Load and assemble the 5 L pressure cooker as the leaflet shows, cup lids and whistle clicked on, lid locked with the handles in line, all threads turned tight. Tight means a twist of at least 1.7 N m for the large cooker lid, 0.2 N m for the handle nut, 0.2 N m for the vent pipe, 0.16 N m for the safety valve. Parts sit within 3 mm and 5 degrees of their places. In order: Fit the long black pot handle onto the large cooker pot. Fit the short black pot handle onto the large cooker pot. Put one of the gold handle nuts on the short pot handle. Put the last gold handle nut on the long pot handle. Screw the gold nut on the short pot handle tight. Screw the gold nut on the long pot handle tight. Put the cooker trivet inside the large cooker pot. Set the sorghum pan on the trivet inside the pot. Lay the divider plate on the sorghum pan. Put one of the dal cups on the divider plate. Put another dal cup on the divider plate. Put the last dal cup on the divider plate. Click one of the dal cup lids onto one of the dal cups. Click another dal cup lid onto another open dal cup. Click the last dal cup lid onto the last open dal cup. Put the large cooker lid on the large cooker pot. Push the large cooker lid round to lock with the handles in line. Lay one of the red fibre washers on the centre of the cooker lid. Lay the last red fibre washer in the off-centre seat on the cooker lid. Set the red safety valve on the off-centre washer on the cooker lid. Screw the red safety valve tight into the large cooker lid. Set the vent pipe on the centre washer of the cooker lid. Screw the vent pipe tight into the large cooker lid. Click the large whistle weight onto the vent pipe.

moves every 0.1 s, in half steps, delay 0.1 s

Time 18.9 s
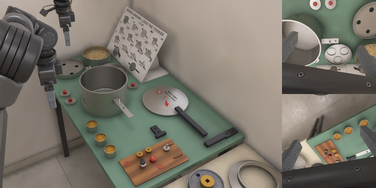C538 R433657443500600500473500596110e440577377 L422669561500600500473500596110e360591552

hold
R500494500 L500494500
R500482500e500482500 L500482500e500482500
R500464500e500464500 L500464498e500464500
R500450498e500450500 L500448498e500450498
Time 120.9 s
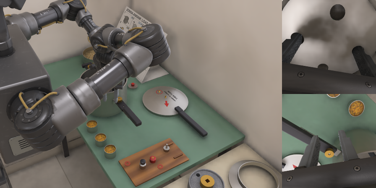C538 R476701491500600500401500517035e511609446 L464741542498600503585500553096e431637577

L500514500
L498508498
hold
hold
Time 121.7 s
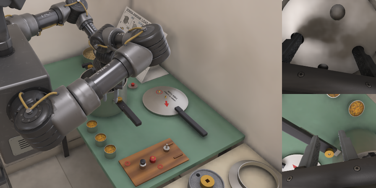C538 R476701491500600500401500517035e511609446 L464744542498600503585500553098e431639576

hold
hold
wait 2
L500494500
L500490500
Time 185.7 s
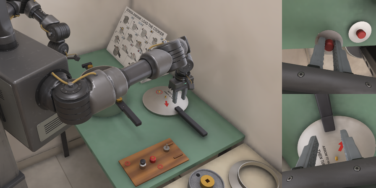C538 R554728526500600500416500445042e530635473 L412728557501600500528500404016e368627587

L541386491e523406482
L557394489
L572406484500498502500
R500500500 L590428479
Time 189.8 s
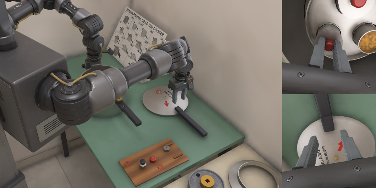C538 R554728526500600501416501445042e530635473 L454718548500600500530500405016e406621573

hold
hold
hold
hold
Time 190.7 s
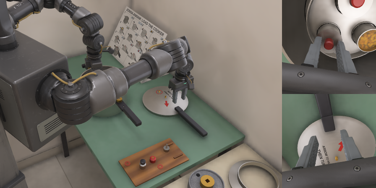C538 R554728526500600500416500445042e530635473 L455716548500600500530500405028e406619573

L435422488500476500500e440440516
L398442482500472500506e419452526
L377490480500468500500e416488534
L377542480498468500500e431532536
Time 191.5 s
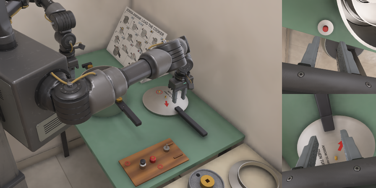C538 R554728526500600500416501445042e530635473 L424716543500600500561500421034e386620582

L489582498500482500500
L496552499500488500500
L498524500
hold
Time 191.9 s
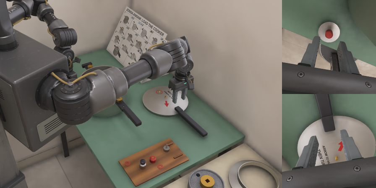C538 R554728526500600500416501445042e530635473 L421733542500600500571500430034e387636583

hold
hold
hold
L500512500
L500526500500498500500
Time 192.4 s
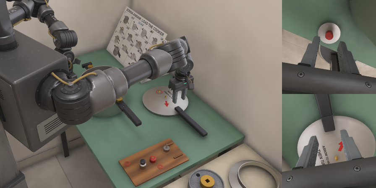C538 R554728526500600500416500445042e530635473 L421734542500600500572500430034e387636583

L500540498
L500546500
L500544498
L500534500
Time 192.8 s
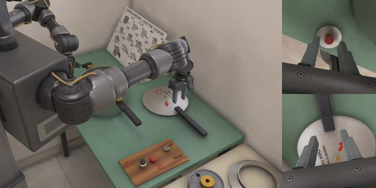C538 R554728526500600500416500445042e530635473 L421742542500600500572500431034e387644583

L500518500
hold
hold
L500500500500500498466
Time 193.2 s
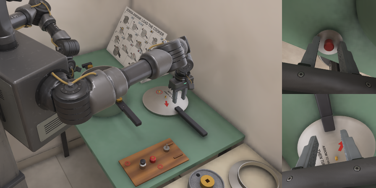C538 R554728526500600500416500445042e530635473 L421745542500600500572500431034e387646582

hold
hold
hold
hold
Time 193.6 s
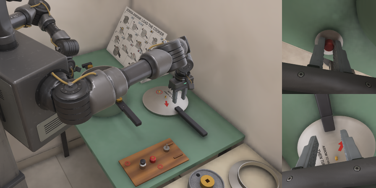C538 R554728526500600500416500445042e530635473 L421745542501600500572500431016e386646583

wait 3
L500486500
L498472500e502470502
L489452506
L481440507
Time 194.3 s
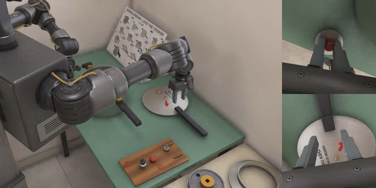C538 R554728526500600500416500445042e530635473 L421743542501600500572499431016e386643583

L481426509
L489412506
L500396502
L512384496e500396486
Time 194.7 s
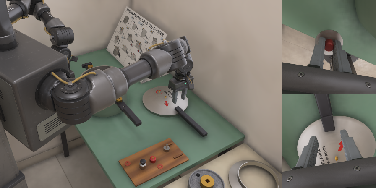C538 R554728526500600500416500445042e530635473 L418726544501600500572499431016e382628584

L529378491500498502500
L546384486
L572402480
L593428474
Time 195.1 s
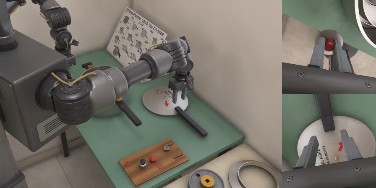C538 R554728526500600500416500445042e530635473 L424704542500600500573500431016e385608579

L612458469
L622480466e599486449
L624500465e602500445
L618514466e600512443
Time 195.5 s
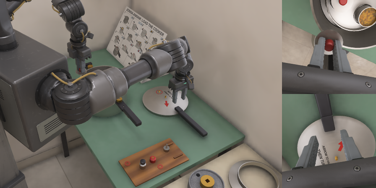C538 R554728526500600500416500445042e530635473 L446696536499600500573500431016e404604569

L601534471
L578548479
L543552491
L516542497
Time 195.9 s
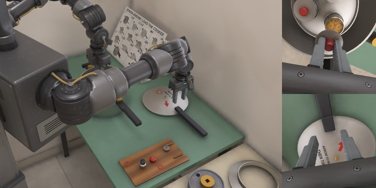C538 R554728526500600500416500445042e530635473 L463701531499600500573500431016e416609562

L500522502
L498508500
hold
hold
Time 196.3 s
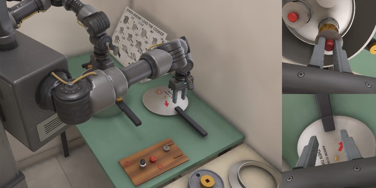C538 R554728526500600500416500445042e530635473 L465707530500600500573500431016e418613562

hold
L500510500500498500500
L498522500
L498536500
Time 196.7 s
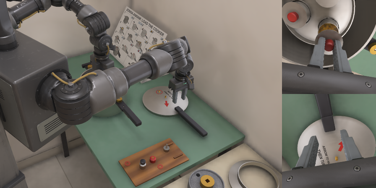C538 R554728526500600500416500445042e530635473 L465708530500600500573500432016e419614562

L498542500
L500538500
L500528500
L500518500
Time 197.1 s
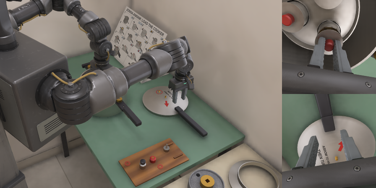C538 R554728526500600500416500445042e530635473 L465715530500600500573500432016e420620562

L498516500
hold
hold
L500500500
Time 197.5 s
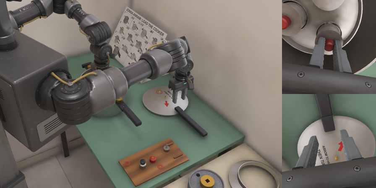C538 R554728526500600500416500445042e530635473 L465718530500600500573500432016e420621562

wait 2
L500506500
L500512500
L500518500
L500522500
hold
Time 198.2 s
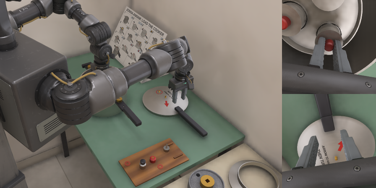C538 R554728526500600501416501445042e530635473 L465718530501600500573500432016e420622562

L500522500
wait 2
L500516500
L500510500
L500504500
